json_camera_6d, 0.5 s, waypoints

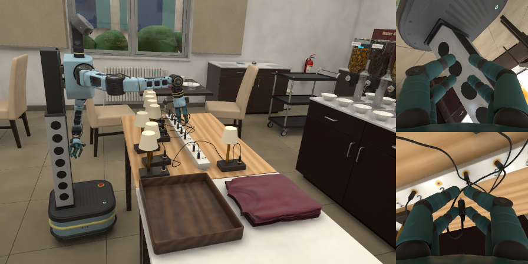R -83 -73 1588, 17 89 41, 1 -42 91, 4, tips 18 -10 131, 19 10 131, -19 12 132, -19 -11 132. L -926 177 2142, 16 87 -47, 85 -36 -38, 17, tips 19 17 131, 19 -17 131, -19 -16 131, -19 17 131. Base. Camera 1465, 7 -93 -36
{"right": {"position": [-0.083, -0.073, 1.588], "rotation": [-0.986, 0.145, 0.082, 0.014, -0.422, 0.906], "gripper": 0.004, "thumb": [0.018, -0.010, 0.131], "index": [0.019, 0.010, 0.131], "middle": [-0.019, 0.012, 0.132], "ring": [-0.019, -0.011, 0.132]}, "left": {"position": [-0.926, 0.177, 2.142], "rotation": [0.502, 0.334, 0.798, 0.850, -0.362, -0.383], "gripper": 0.017, "thumb": [0.019, 0.017, 0.131], "index": [0.019, -0.017, 0.131], "middle": [-0.019, -0.016, 0.131], "ring": [-0.019, 0.017, 0.131]}, "base": [0.000, 0.000, 0.000]}

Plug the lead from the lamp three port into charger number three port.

{"right": {"position": [-0.052, 0.014, 1.556], "rotation": [-0.964, 0.262, 0.052, -0.076, -0.459, 0.885], "gripper": 0.004, "thumb": [0.018, -0.010, 0.131], "index": [0.019, 0.010, 0.131], "middle": [-0.019, -0.011, 0.121], "ring": [-0.019, 0.010, 0.121]}, "left": {"position": [-0.926, 0.177, 2.141], "rotation": [0.501, 0.334, 0.798, 0.850, -0.362, -0.383], "gripper": 0.018, "thumb": [0.019, 0.016, 0.131], "index": [0.019, -0.017, 0.131], "middle": [-0.019, -0.017, 0.131], "ring": [-0.019, 0.017, 0.131]}, "base": [0.000, 0.000, 0.000]}
